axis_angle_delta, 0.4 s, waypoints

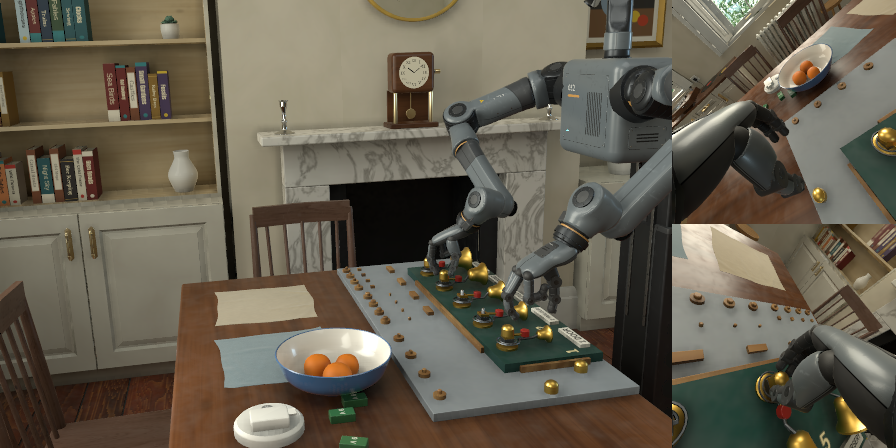R 478 -52 92, 0 0 -100, 71 -71 0, 23, tips 17 26 123, 25 65 125, 6 66 125, -14 43 56. L 474 476 182, 0 0 -100, -100 -4 0, 63, tips 17 -7 124, 27 -86 125, 6 -87 125, -13 -40 67. Base. Camera 1011 1602 654, -14 -96 -24, -99 15 -3

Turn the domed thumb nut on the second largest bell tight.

right position: -0.2 -0.1 0.0; rotation: -0.01 0.00 1.00 48.5; gripper: 3.1; thumb: 0.0 -0.4 0.0; index: 0.0 0.5 0.0; middle: 0.0 0.5 0.0; ring: 0.0 -0.3 0.8
left position: 0.0 0.0 0.0; gripper: 6.3; thumb: 0.0 0.0 0.0; index: 0.0 0.0 0.0; middle: 0.0 -0.1 0.0; ring: 0.0 0.0 -0.1
